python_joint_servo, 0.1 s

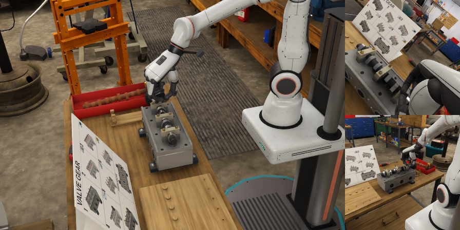R joints 25 -7 126 27 45 -78, 518 -98 151, -1 1 -100, 96 27 -1, 0, tips 24 53 155, 26 78 157, 9 62 99, -14 58 88, -30 56 79. Torso joints 472. Base. Camera 758 1172 958, -17 -81 -56, -97 24 -5
arm.servo_j([0.436, -0.123, 2.200, 0.475, 0.790, -1.367])
arm.gripper.move(0.000)
arm.move_thumb(0.024, 0.053, 0.155)
arm.move_index(0.026, 0.078, 0.157)
arm.move_middle(0.009, 0.062, 0.099)
arm.move_ring(-0.014, 0.058, 0.088)
arm.move_little(-0.030, 0.056, 0.079)
torso.move(0.472)
base.move(0.000, 0.000, 0.000)

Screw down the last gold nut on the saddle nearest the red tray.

arm.servo_j([0.378, -0.187, 2.261, 0.372, 0.628, -0.998])
arm.move_thumb(0.025, 0.061, 0.151)
arm.move_index(0.028, 0.070, 0.152)
arm.move_middle(0.009, 0.062, 0.098)
arm.move_ring(-0.014, 0.058, 0.087)
arm.move_little(-0.029, 0.057, 0.077)
